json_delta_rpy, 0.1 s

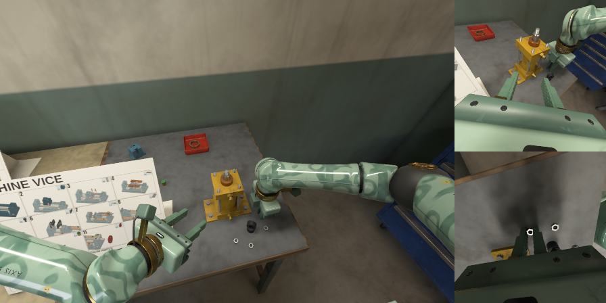R 425 -205 14, 0 0 -100, -100 -1 0, 12. L 368 16 173, 62 -62 -49, -71 -71 0, 48. Base. Head -13 44. Camera 127 -18 620, 71 -16 -69, -22 -98 0

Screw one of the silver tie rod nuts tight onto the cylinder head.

{"right": {"position": {"x": 0.3, "y": 0.1, "z": 12.5}, "rotation": {"roll": 0.0, "pitch": 0.1, "yaw": 6.0}, "grip": 0.07}}
